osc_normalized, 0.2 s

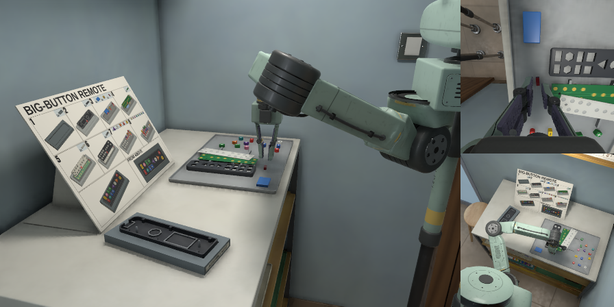R 575 -165 57, -1 1 -100, 100 -1 -1, 16. Camera 444 846 419, 22 -92 -34, -97 -23 0

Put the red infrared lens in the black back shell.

[0.001, -0.005, -0.046, 0.002, 0.000, 0.031, 0.73]
